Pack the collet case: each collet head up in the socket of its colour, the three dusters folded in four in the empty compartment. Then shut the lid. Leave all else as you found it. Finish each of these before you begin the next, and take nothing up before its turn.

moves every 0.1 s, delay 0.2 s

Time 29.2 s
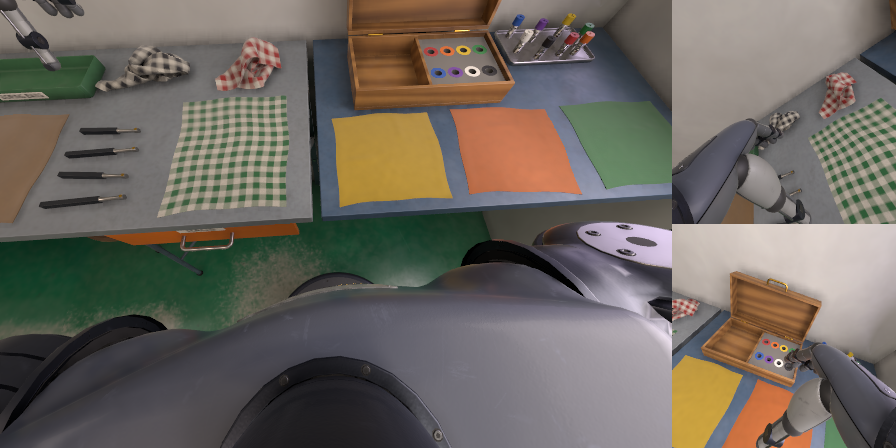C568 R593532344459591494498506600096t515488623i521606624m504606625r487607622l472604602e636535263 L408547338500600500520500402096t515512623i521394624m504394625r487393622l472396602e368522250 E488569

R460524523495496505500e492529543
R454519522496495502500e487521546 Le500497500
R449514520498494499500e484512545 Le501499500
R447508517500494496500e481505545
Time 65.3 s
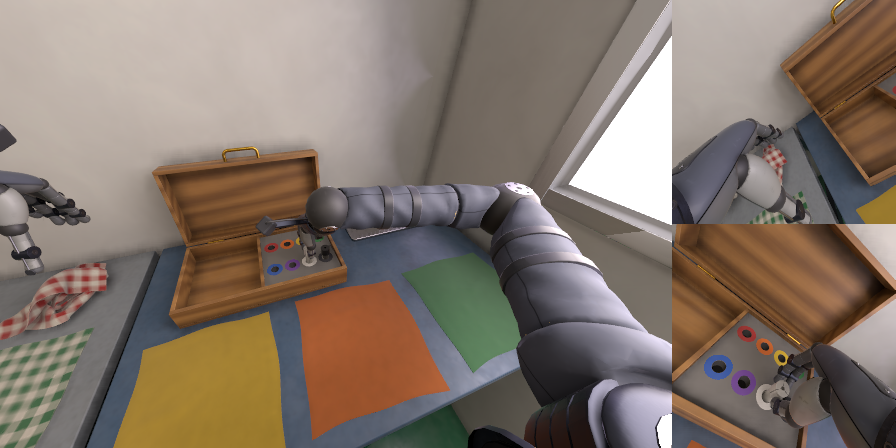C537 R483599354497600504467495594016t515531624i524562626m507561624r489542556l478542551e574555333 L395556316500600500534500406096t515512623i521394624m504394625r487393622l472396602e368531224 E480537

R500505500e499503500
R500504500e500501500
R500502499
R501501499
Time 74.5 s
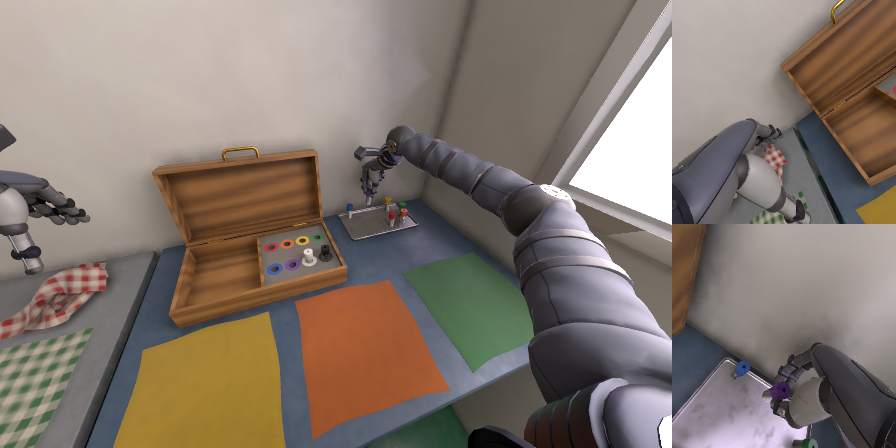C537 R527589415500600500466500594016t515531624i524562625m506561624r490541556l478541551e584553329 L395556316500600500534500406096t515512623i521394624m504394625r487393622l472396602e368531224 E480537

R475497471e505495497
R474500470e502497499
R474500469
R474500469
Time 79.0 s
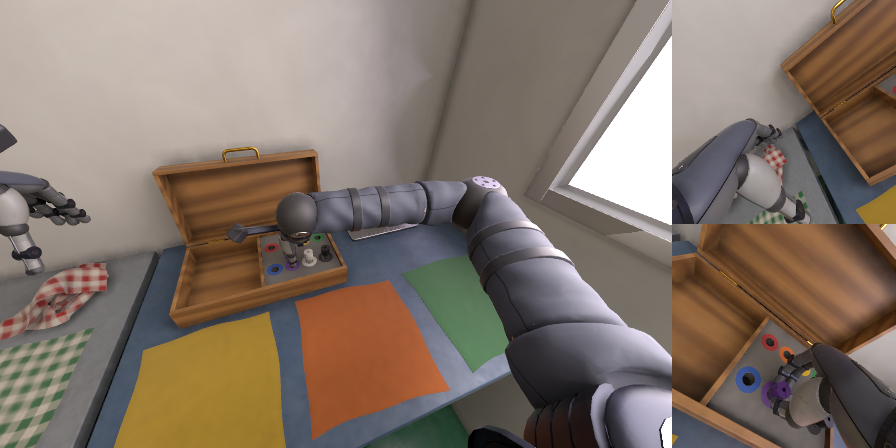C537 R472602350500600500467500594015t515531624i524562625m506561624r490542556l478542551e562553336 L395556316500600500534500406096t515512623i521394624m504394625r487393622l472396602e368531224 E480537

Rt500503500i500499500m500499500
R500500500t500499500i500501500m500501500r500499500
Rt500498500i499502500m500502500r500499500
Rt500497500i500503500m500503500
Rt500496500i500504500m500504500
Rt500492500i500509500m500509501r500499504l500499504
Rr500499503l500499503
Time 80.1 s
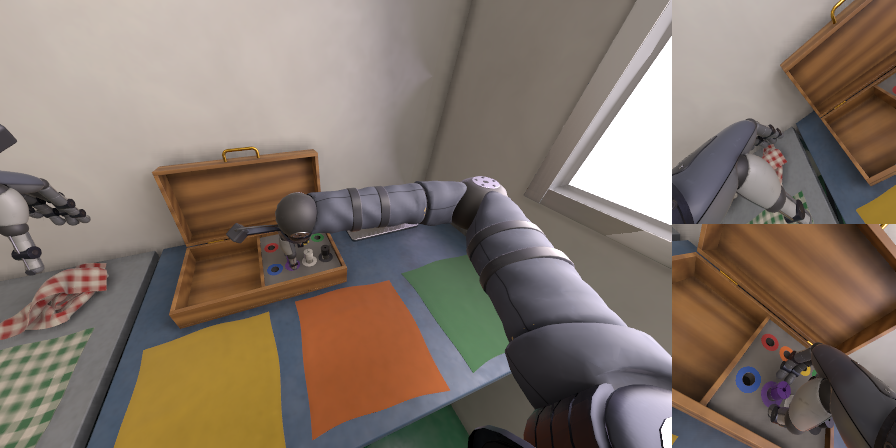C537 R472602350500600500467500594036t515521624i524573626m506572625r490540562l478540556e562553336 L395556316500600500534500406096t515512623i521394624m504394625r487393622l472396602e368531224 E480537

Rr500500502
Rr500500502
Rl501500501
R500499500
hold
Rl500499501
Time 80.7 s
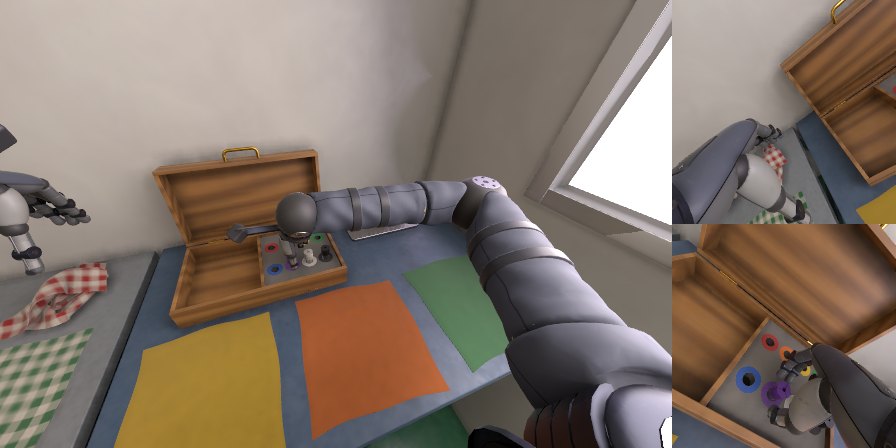C537 R473602350500600500467500594037t515521624i524573626m506573625r490540566l479540559e562553336 L395556316500600500534500406096t515512623i521394624m504394625r487393622l472396602e368531224 E480537

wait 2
R501494499
R501487500
R503481502
R506479505
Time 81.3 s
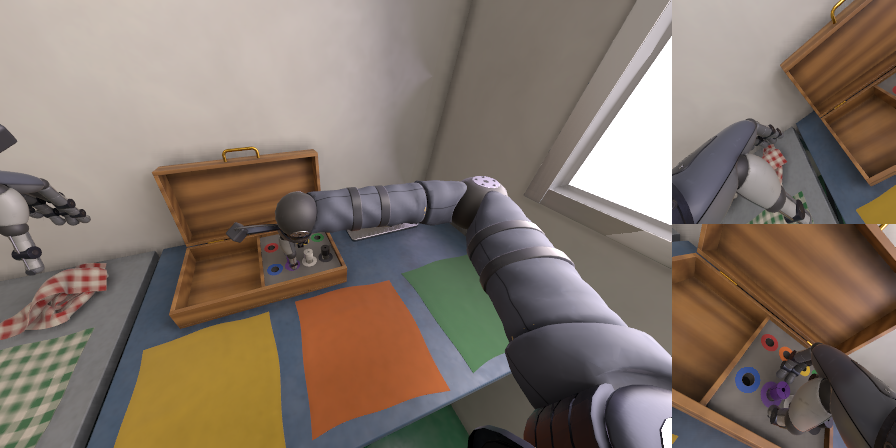C537 R473600350500600500467500594037t515521624i524573626m506573625r490540566l479539560e562552336 L395556316500600500534500406096t515512623i521394624m504394625r487393622l472396602e368531224 E480537

R515482511
R525488518
R532494522e530498493
R534498525e534499491
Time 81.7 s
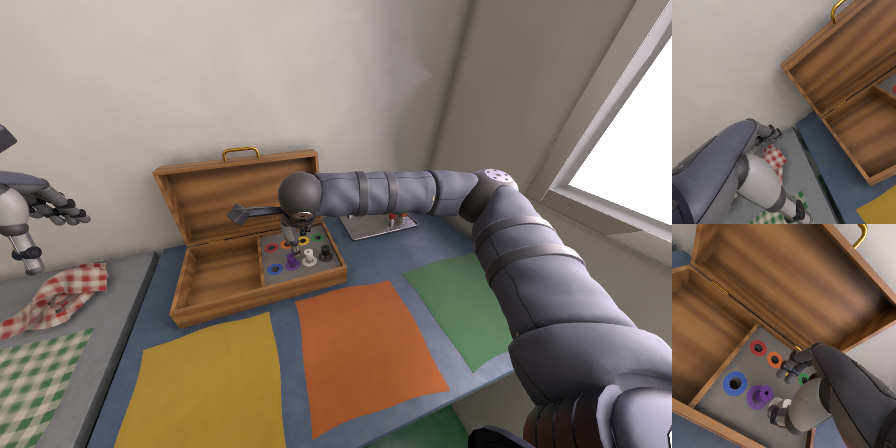C537 R477593354500600500467500594037t515521624i524573626m506573625r490540566l479539560e569550335 L395556316500600500534500406096t515512623i521394624m504394625r487393622l472396602e368531224 E480537

R535500525
R535500525
R535500525
R535500525
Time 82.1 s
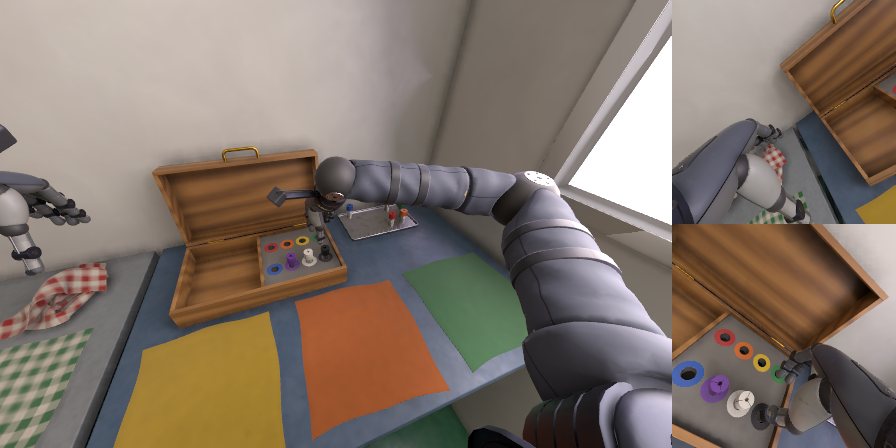C537 R490591363500600500467500594037t515521624i524573626m506573625r490540566l479539560e579550331 L394556316500600500534500406096t515512623i521394624m504394625r487393622l472396602e368531224 E480537

R535500525
R535500526e522500488
R535500526
R535499525
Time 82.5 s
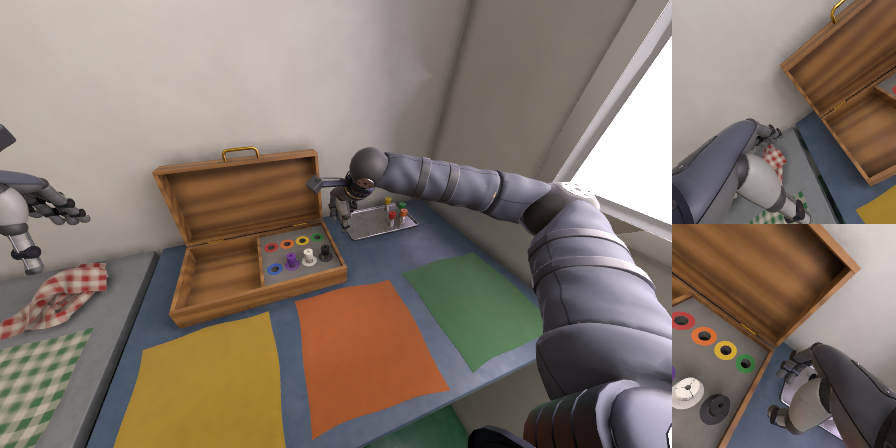C537 R507592376500600499467501594037t515521624i524573626m506573625r490540566l479539560e593552325 L395556316500600500534500406096t515512623i521394624m504394625r487393622l472396602e368531224 E480537

R534500525
R535500525
R535500525
R535500525
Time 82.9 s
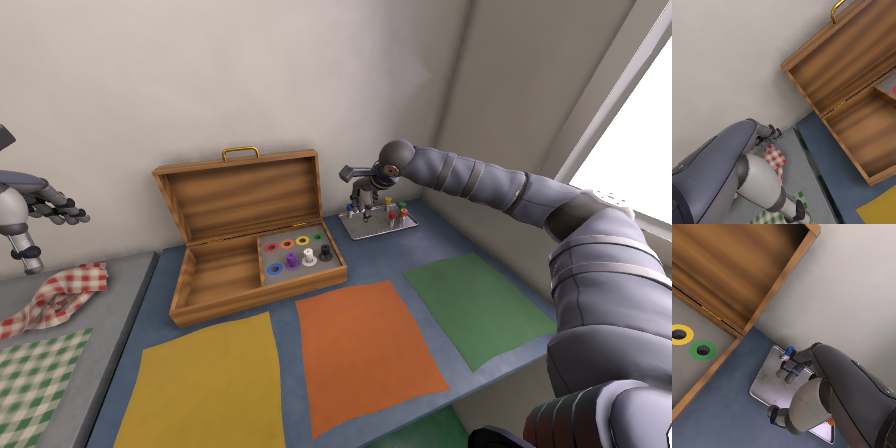C537 R522591387500600499467501594037t515521624i524573626m506573625r490540566l479539560e600553321 L395556316500600500534500406096t515512623i521394624m504394625r487393622l472396602e368531224 E480537

R534500525e508500494
R534501525e506499495
R530504522501500500500e504501497
R526508518e503503497
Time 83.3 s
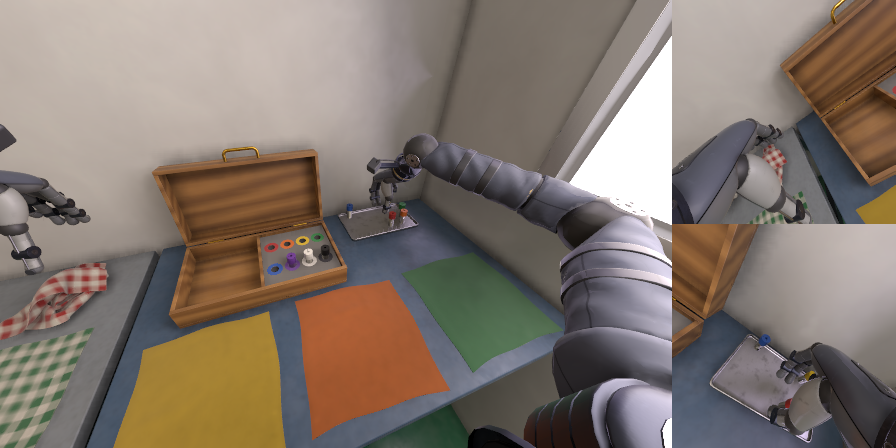C537 R537593398500600499467501594037t515521624i524573626m506573625r490540566l479539560e603554319 L395557316500600500534500406096t515512623i521394624m504394625r487393622l472396602e368532223 E480537

R517513513
R509516507
R503515502
R502511500
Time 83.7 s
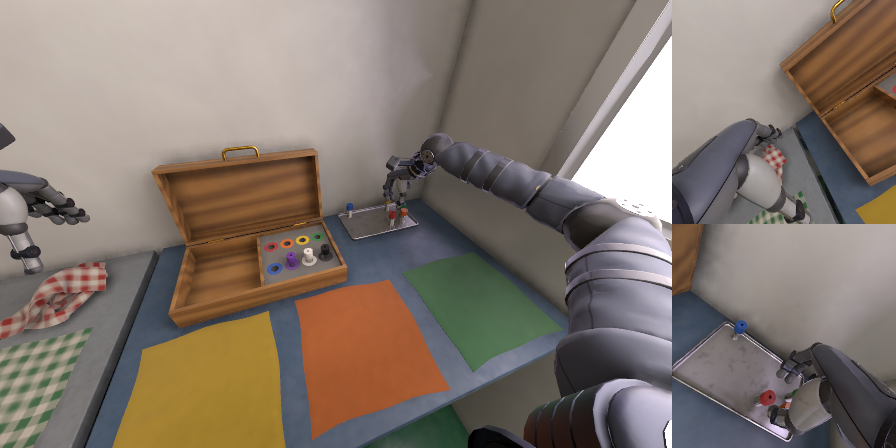C537 R547595405500600500467500594037t515521624i524573626m506573625r490540566l479539560e603555318 L395556316500600500534500406096t515512623i521394624m504394625r487393622l472396602e368531224 E480537

R500506499
hold
hold
R500502500i500499500
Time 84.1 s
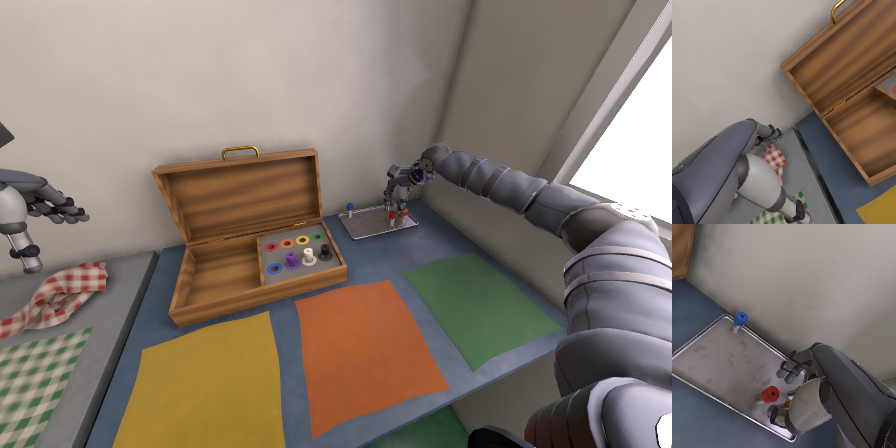C537 R548600405500600500467500594037t515521624i524573626m506573625r490540566l479539560e604556318 L395556316500600500534500406096t515512623i521394624m504394625r487393622l472396602e368531224 E480537

R500505500t501505499i500497499m500497499r500500499l500500499
R500509500t500502500i500498500m500498500r500501500l501500500
R500511500t500504500i500498500m500498500
R500511500t500507499i500496499m500497499r500501498l500501498
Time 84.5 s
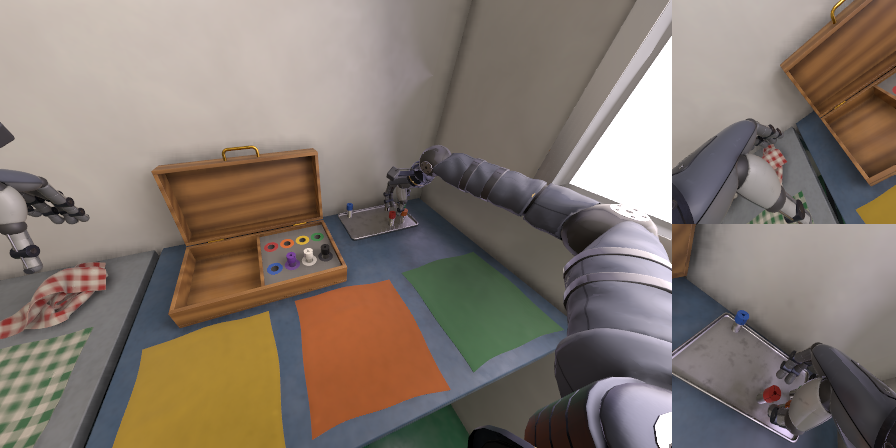C537 R548602405500600500467500594032t515523624i524571625m506571625r490540566l479539559e604556318 L395556316500600500534500406096t515512623i521394624m504394625r487393622l472396602e368531224 E480537

R500510500t500499500i500501500m500501500r500499500l500501500
R500508500i500501500m500501500r500499501
R500506500l500500501
R500503500
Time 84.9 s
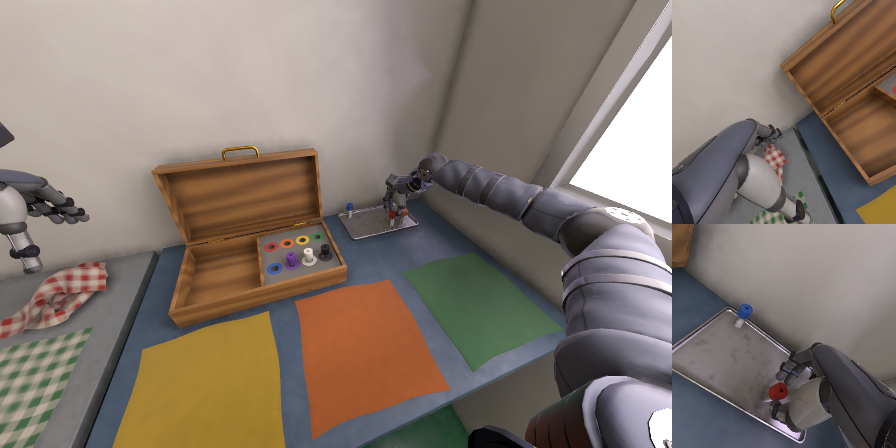C537 R548606405500600500467500594031t515525624i524570625m506571625r490540566l479540559e604558318 L395556316500600500534500406096t515512623i521394624m504394625r487393622l472396602e368531224 E480537

R500501500
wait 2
Rt500508500i500492500m500492500
Rt500502500i500499500m500499500r500501499
Rt500507499i500497499m500497499r500501498l501500499
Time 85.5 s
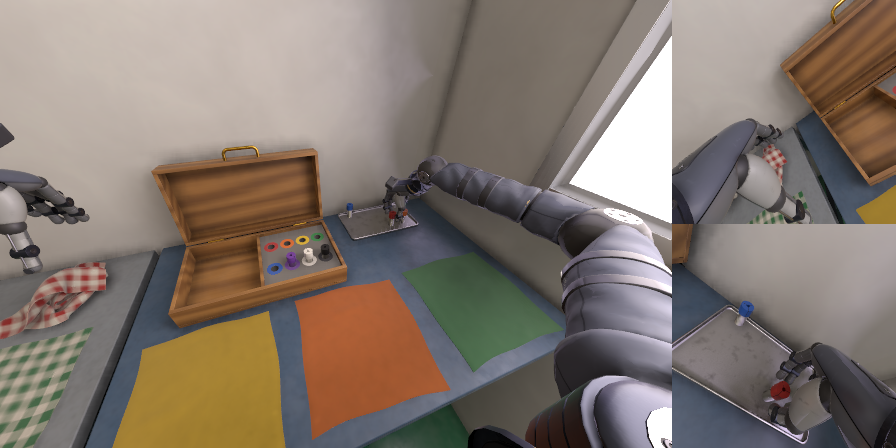C537 R548607405500600500467500594033t515523624i524570625m506571625r490540566l478540559e604558318 L395556316500600500534500406096t515512623i521394624m504394625r487393622l472396602e368531224 E480537

Rt500504500i500495500m500495500r500501500l500499500
Rt500503500i500496500m500496500r500500501
Rt500502501m500496501l500500501
Rt500501500m500501500
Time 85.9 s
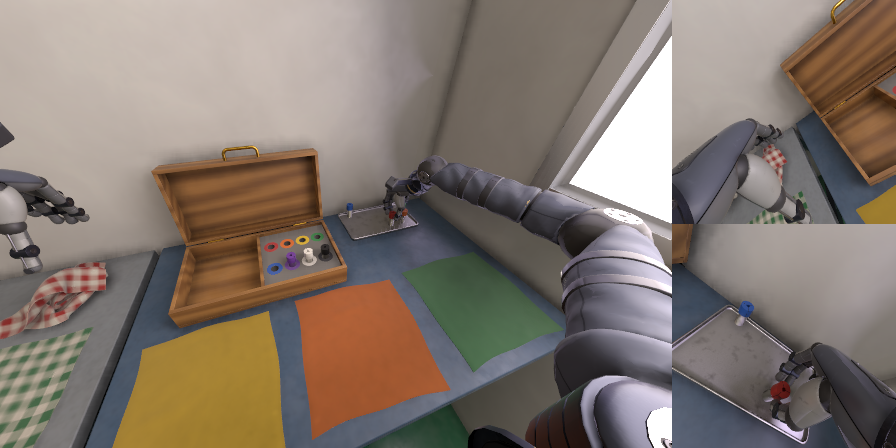C537 R548607405500600500467500594022t515529624i524566625m506566625r490541565l479539559e604558318 L395556316500600500534500406096t515512623i521394624m504394625r487393622l472396602e368531224 E480537

Rt501505498i500498499m500499499r500500498l501501499
Rt501509497i499496499m500497498r500500497l501500497
Rt501510497i499495499m500496498l501500497
Rm500496499r500500497
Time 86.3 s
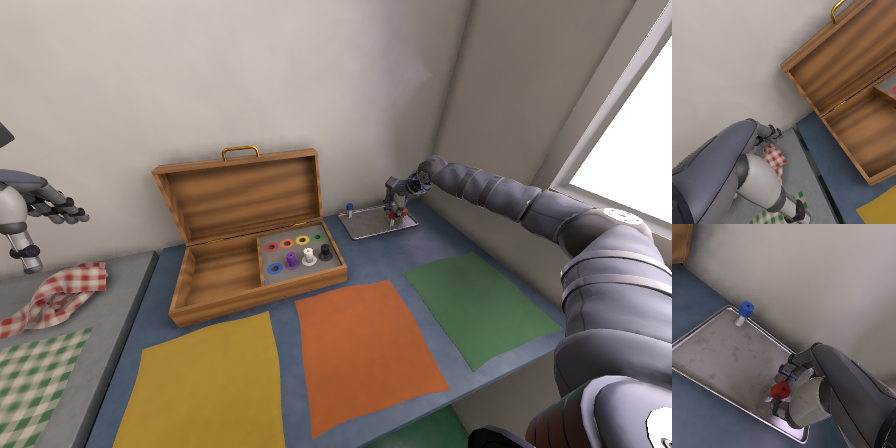C537 R548607405500600500467500594018t515531623i524564625m506563625r490540565l479540558e604558318 L395556316500600500534500406096t515512623i521394624m504394625r487393622l472396602e368531224 E480537

Ri499494499r500500497l500500498
Rm499496499l500500498
Rm499495499r500500497l500500498
Rt501509498r500500497l500501498
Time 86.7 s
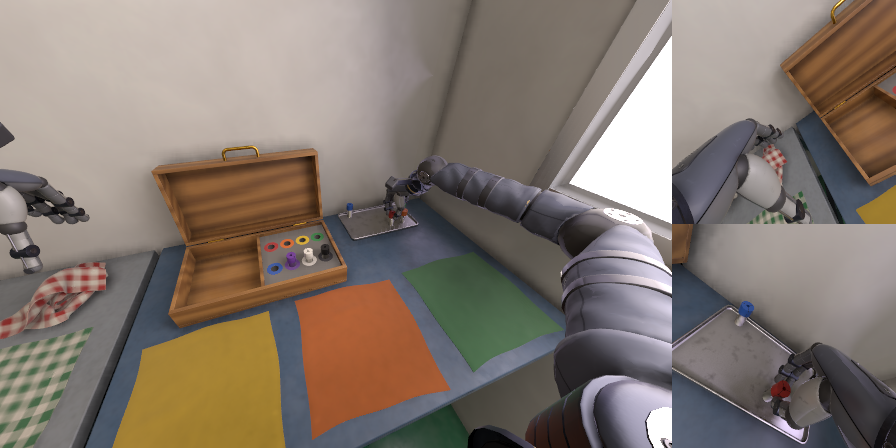C537 R548607405500600500467500594016t515532623i524563625m506563625r490540561l479539555e604558318 L395556316500600500534500406096t515512623i521394624m504394625r487393622l472396602e368531224 E480537

R500497500
R500492500m500497499r500501497l500501498
R500486500
R500481500
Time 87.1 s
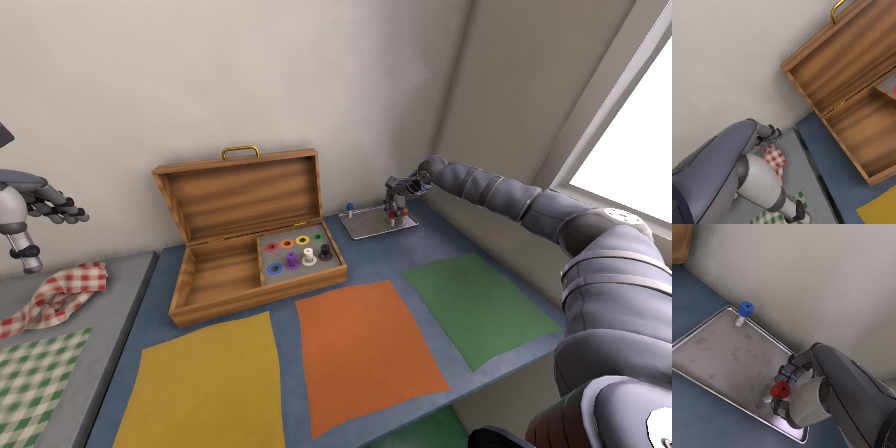C537 R548606405500600500467500594016t515531624i524563626m506562625r490540558l479540553e604558318 L395556316500600500534500406096t515512623i521394624m504394625r487393622l472396602e368531224 E480537

R500475499i499494498r499501499l500501498
R500470500
R496468498
R489468494t500509497r500501499e495487504
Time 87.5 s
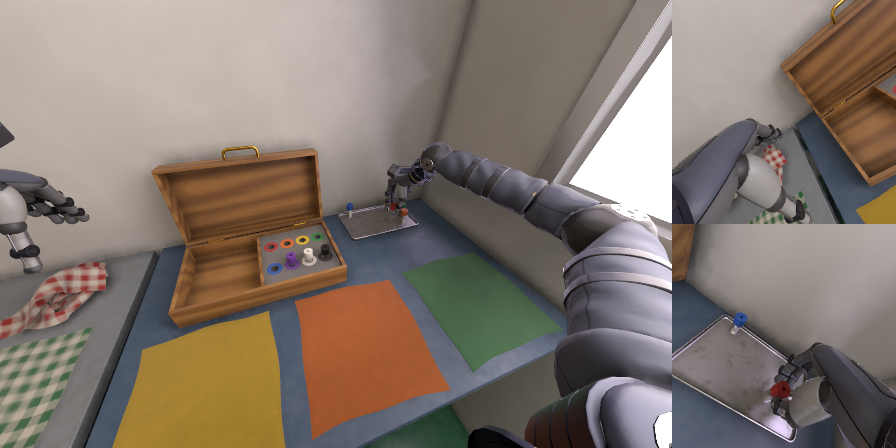C537 R548596405500600500467500594016t515531624i523563625m506562625r490542557l478541551e604555318 L395556316500600500534500406096t515512623i521394624m504394625r487393622l472396602e368531224 E480537

R480476489e495488503
R471488485
R466497483
R465498483
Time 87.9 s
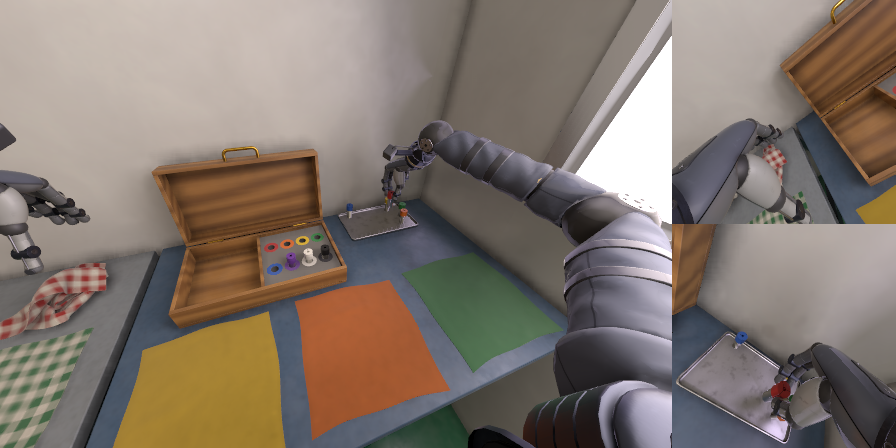C537 R540586401500600500467500594016t514531624i523562625m506562625r490542556l478542551e602551320 L394556316500600500534500406096t515512623i521394624m504394625r487393622l472396602e368531224 E480537

R465499483
R465500482
R465500482
R465500483e485495509
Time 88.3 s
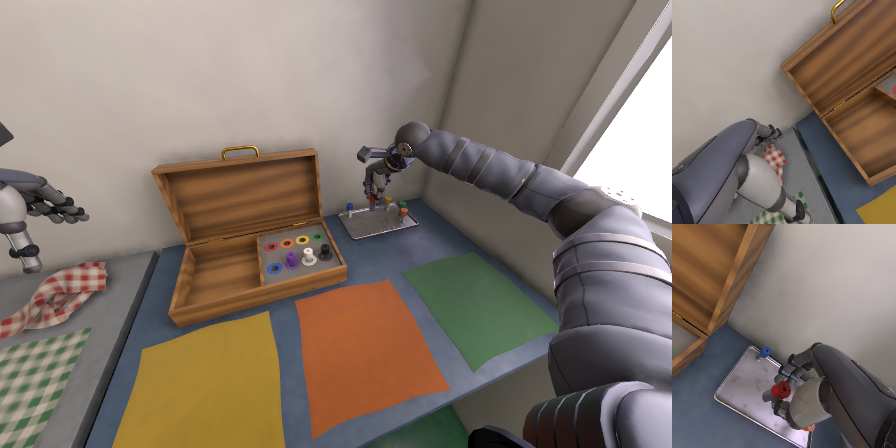C537 R526585395500600500467500594016t514531623i523562625m506562625r490542556l478542551e598551322 L395555316500600500534500406096t515512623i521394624m504394625r487393622l472396602e368531224 E480537

R465499483e484494509
R465499482e481494510
R465500482
R465500483t502509498m500496498r500501500
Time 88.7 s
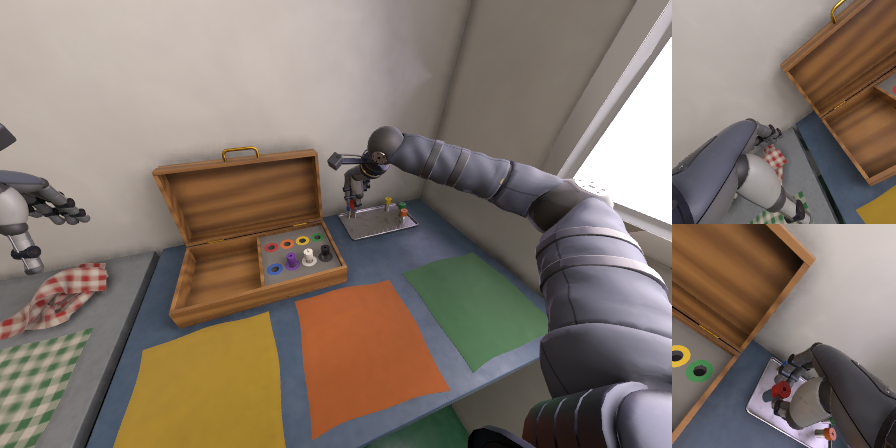C537 R511586387500600500467500594016t514531623i523562625m506562625r490542556l478542551e592550326 L395556316500600500534500406096t515512623i521394624m504394625r487393622l472396602e368531224 E480537

R465500484
R464500485
R463499486500500501500
R463499487e472495508
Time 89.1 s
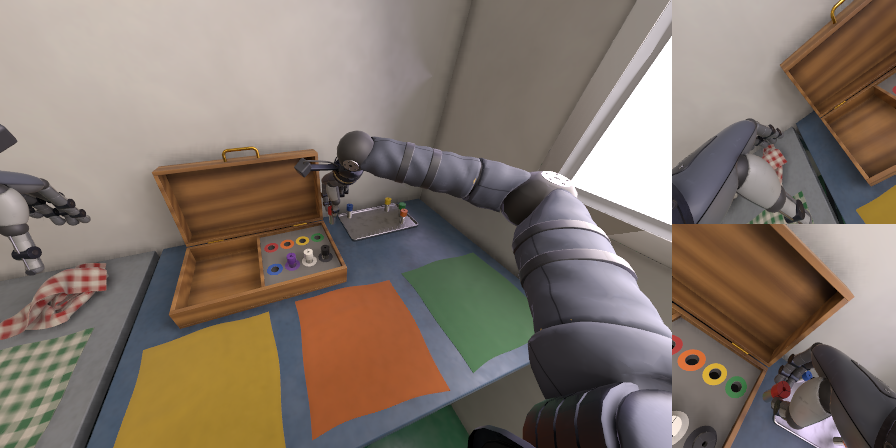C537 R493586379500600500467500594016t514531624i523562625m506562625r490543556l478542551e579548331 L395556316500600500534500406096t515512623i521394624m504394625r487393622l472396602e368531224 E480537

R463500488501500501500e471495507
R464499488e470496506
R464499488e469498505
R463499488501500501500e467498504
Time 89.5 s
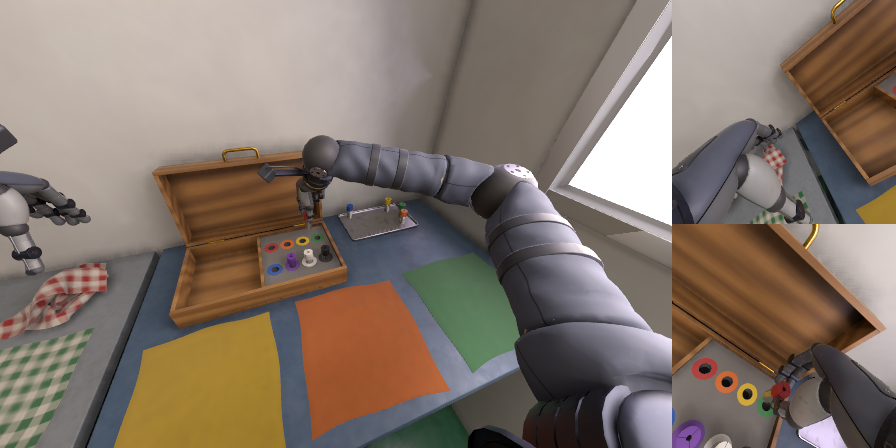C537 R479586374499600501467499594016t514531624i523562625m506562625r490543556l478542551e569547334 L395556316500600500534500406096t515512623i521394624m504394625r487393622l472396602e368531224 E480537

R463500488e469497502
R465502488
R471506490501500501500
R480514493
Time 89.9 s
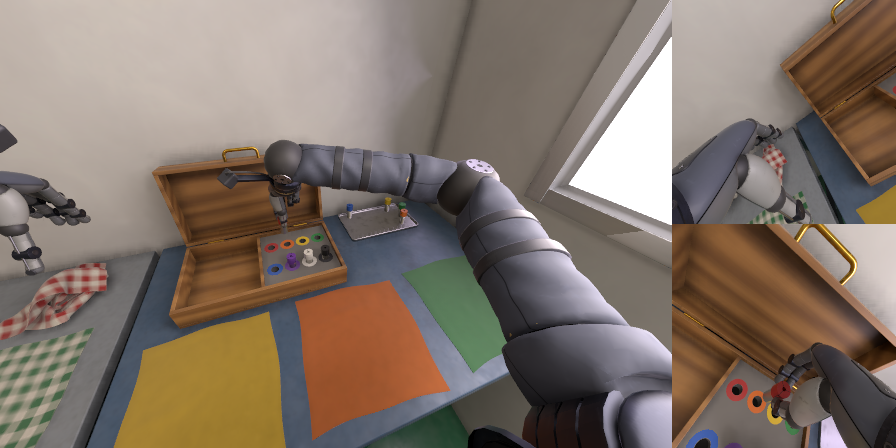C537 R463586369498600502467498594016t514531624i523562625m506562625r490543556l478542551e555546336 L395556316500600500534500406096t515512623i521394624m504394625r487393622l472396602e368531224 E480537

R489518496
R495518498
R499513499
R500509499
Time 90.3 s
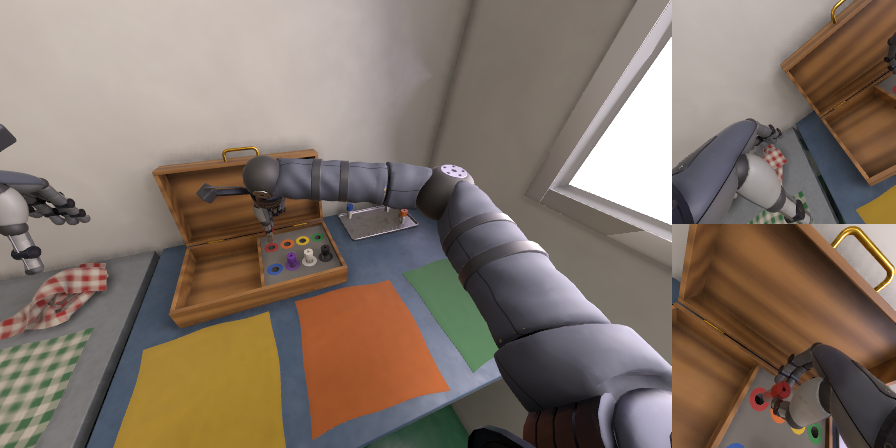C537 R456592366498600502467497594016t514531624i523562625m506562625r490543556l478542551e547548336 L395556316500600500534500406096t515512623i521394624m504394625r487393622l472396602e368531224 E480537

R500504500
hold
R501500500
hold
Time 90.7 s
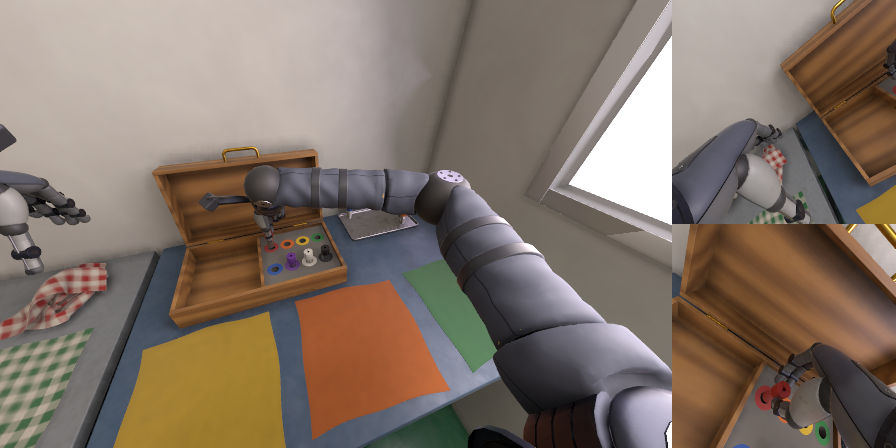C537 R455596366497600502467497594016t514531624i523562625m506562625r490543556l478542551e546551336 L395556316500600500534500406096t515512623i521394624m504394625r487393622l472396602e368531224 E480537

hold
R500500500500500499500
R500501500
R499502500
R500503500
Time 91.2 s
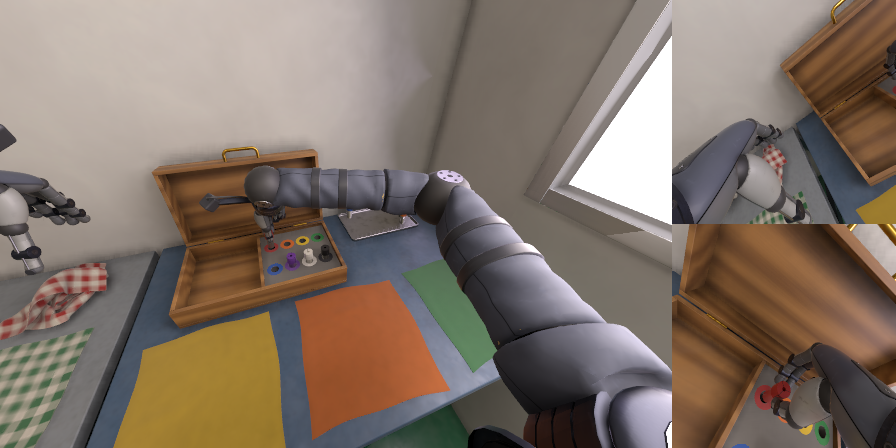C537 R455596366498600502467497594016t514531624i523562625m506562625r490543556l478542551e546551336 L395556316500600500534500406096t515512623i521394624m504394625r487393622l472396602e368531224 E480537

hold
R501502500
R500503500
R500504500
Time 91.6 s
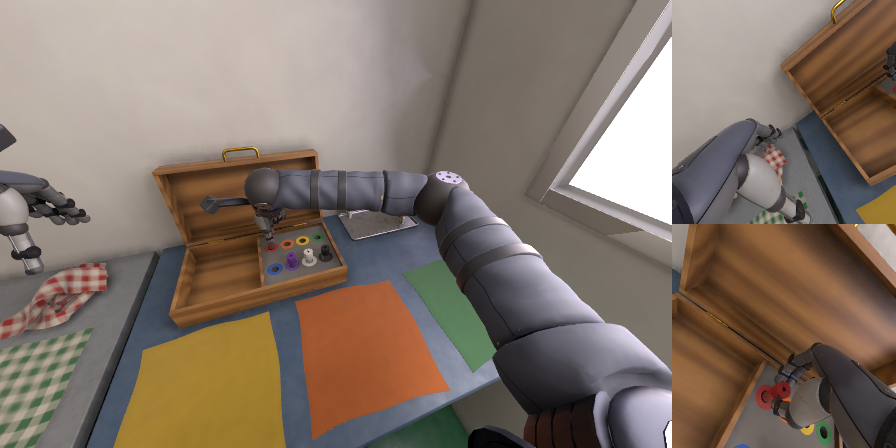C537 R455597366498600502467497594016t514531624i523562625m506562625r490543556l478542551e546551336 L395556316500600500534500406096t515512623i521394624m504394625r487393622l472396602e368531224 E480537

R500504500
R500505500
R500505499
R500505499
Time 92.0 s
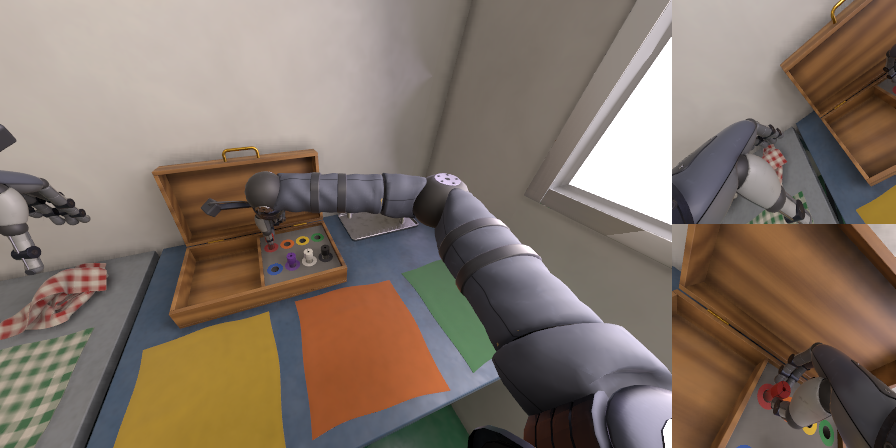C537 R455600366498600502467497594016t514531624i523562625m506562625r490543556l478542551e546553336 L395556316500600500534500406096t515512623i521394624m504394625r487393622l472396602e368531224 E480537

R500505500e499499500
R500504500
R500502500
hold
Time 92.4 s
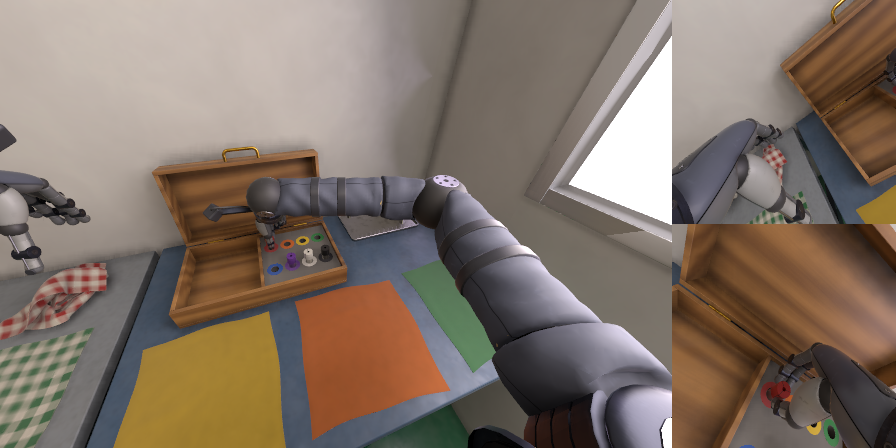C537 R455602366498600502467497594016t514531624i523562625m506562625r490543556l478542551e546553336 L395556316500600500534500406096t515512623i521394624m504394625r487393622l472396602e368531224 E480537

R501501500
hold
hold
Rt501507498i499496498m500498499
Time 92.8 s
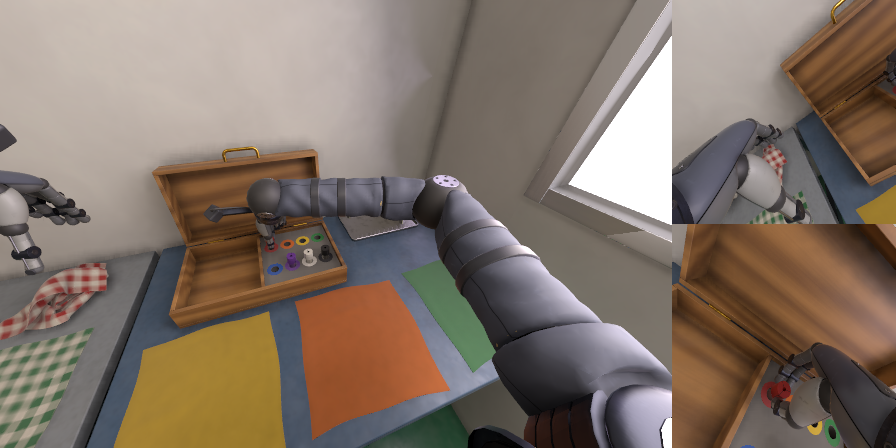C537 R455602366498600502467497594016t514531624i523562625m506562625r490543556l478542551e546553336 L395556316500600500534500406096t515512623i521394624m504394625r487393622l472396602e368531224 E480537

Rt500502500i500499500m500499500
R500500500t500499500i500501500m500501500
Rt500498500i500502500m500502500
Rt500497500i500503500m500503500
Rt500496500i500504500m500504500
Rt500492500i500508500m500508500r500498503l500499504
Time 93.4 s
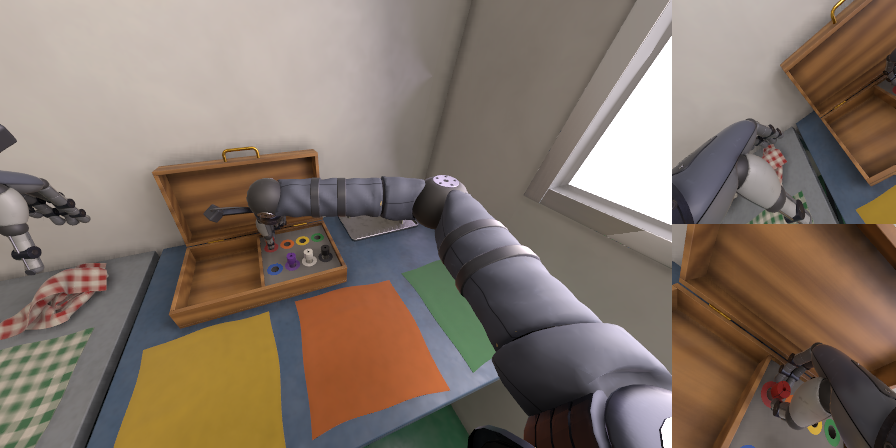C537 R455602366498600502467497594020t514529624i523565625m506564625r490543556l478542551e546553336 L395556316500600500534500406096t515512623i521394624m504394625r487393622l472396602e368531224 E480537

Rt501493500m500507500l500499503
Rr500498507l501498506
Rm501502500r500500504l500499503
Rr500499503
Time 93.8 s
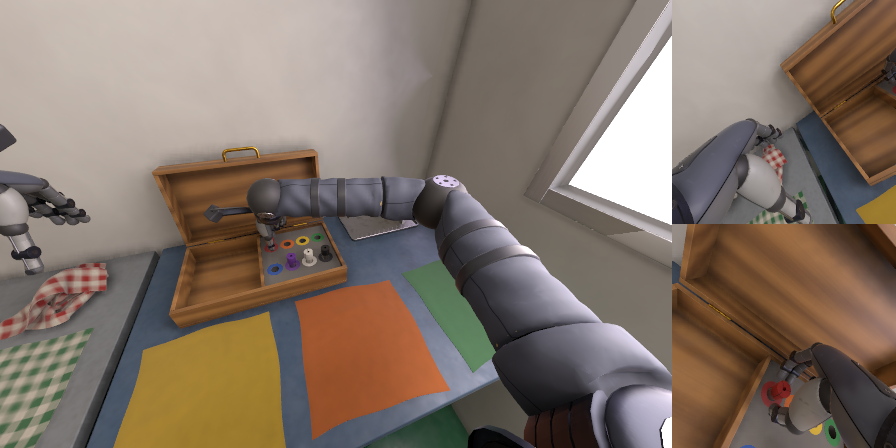C537 R455602366498600502467497594036t515522624i524572625m506572625r490541560l478540554e546553336 L395556316500600500534500406096t515512623i521394624m504394625r487393622l472396602e368531224 E480537

Rr500500502l500500502
R500499500
Rr500500502
Rr500500502l501500502
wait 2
R500493500t500502500
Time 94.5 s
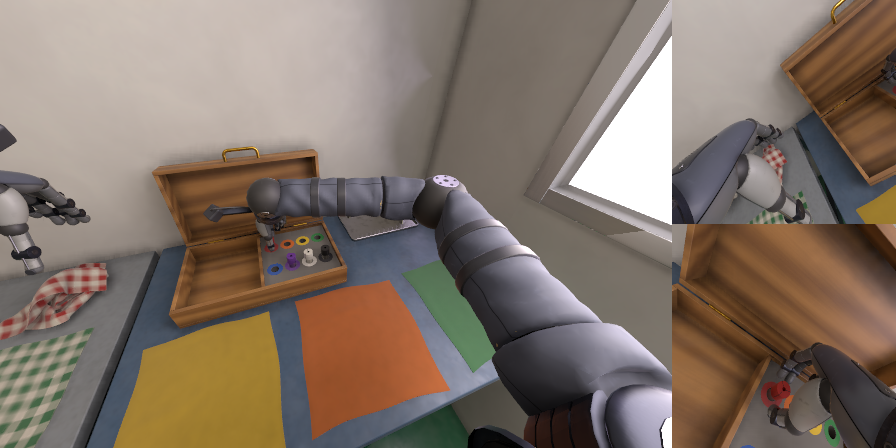C537 R455602366498600502467497594037t515521624i524573625m507572625r490541565l479539559e546553336 L395556316500600500534500406096t515512623i521394624m504394625r487393622l472396602e368531224 E480537

R501487500t500506500i500498500m500498500r500500499l500500499
R504481501t500501500i500499500m499500500r500499500l500499500
R509478502t500505500i500497500m500497500r500500499l500500499
R519482506t500498500i500500501m500500501r500500501l500500501
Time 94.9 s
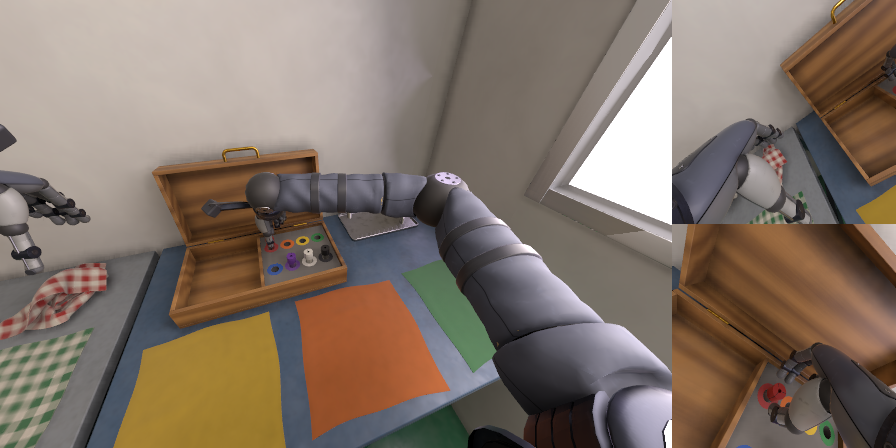C537 R456597367498600502467497594032t515525624i523572625m506571625r490541565l479539559e547551336 L395556316500600500534500406096t515512623i521394624m504394625r487393622l472396602e368531224 E480537

R530489510
R538495512i500501500e536495498
R541498513
R542499513
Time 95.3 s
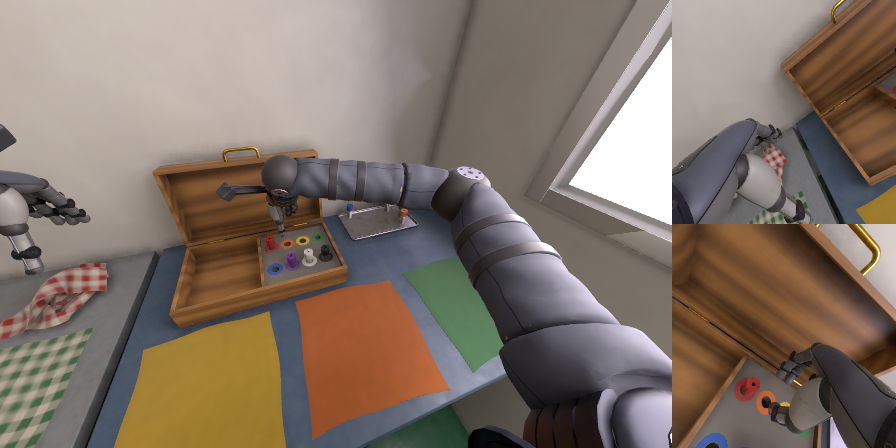C537 R468591370498600503467497594033t515523624i524571626m506571626r490541566l479539560e558548336 L395556316500600500534500406096t515512623i521394624m504394625r487393622l472396602e368531224 E480537

R541500513
R541500514
R541500514
R542500514e533501489
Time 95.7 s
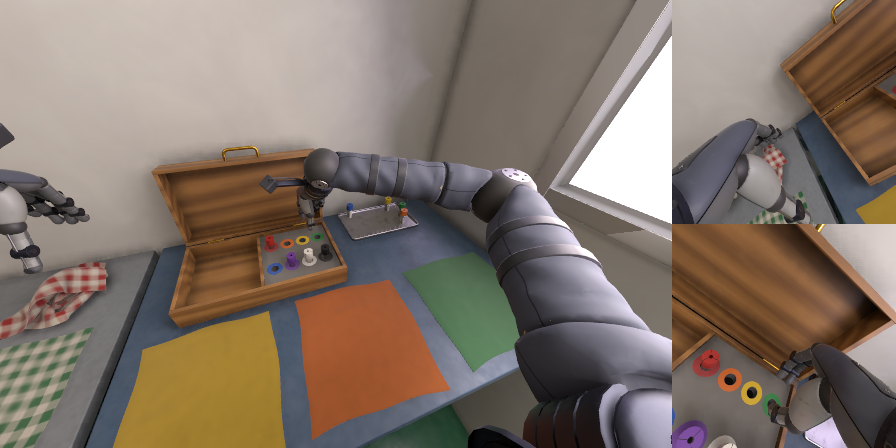C537 R485591376498600503467497594034t515523624i524572625m506571626r490541566l479539560e574549333 L395556316500600500534500406096t515512623i521394624m504394625r487393622l472396602e368531224 E480537

R541500514e531500488
R541500515500497499500e530503487
R540501517500494499500e529505486
R540500519500492500500e526504486
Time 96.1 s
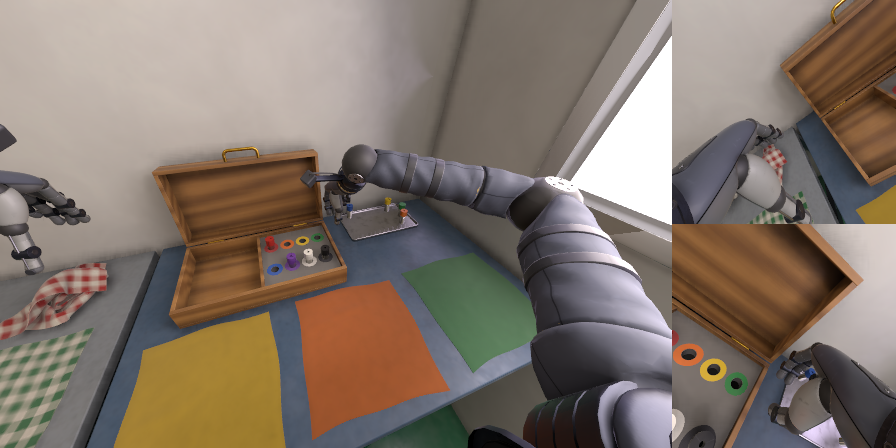C537 R501591382498600502466497594034t515523624i524572625m506571626r490541566l479539560e585550329 L395556316500600500534500406096t515512623i521394624m504394625r487393622l472396602e368531224 E480537

R539500519499492500500e522502487
R539499519499492500500
R539499519500492500500
R540500519500492499500
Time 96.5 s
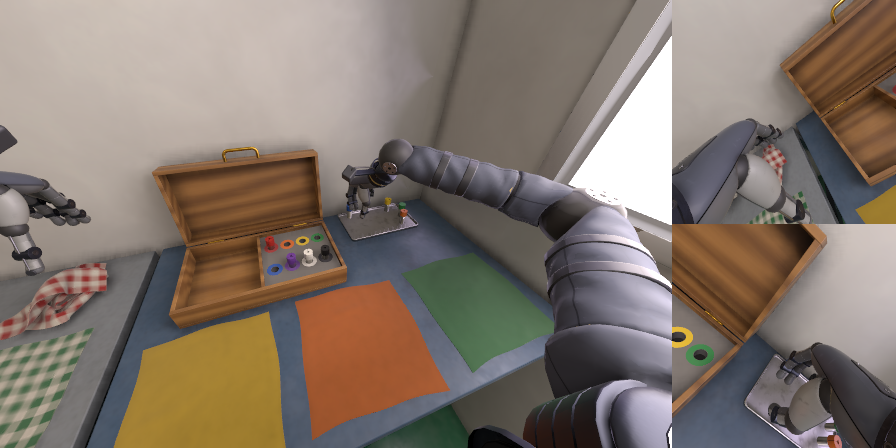C537 R521592391498600501454498589034t515523624i524572625m506571626r490541566l479539560e598553322 L394556316500600500534500406096t515512623i521394624m504394625r487393622l472396602e368531224 E480537

R540501519500492499500
R539500519500492500500
R538500519500492500500
R538500519500492499500
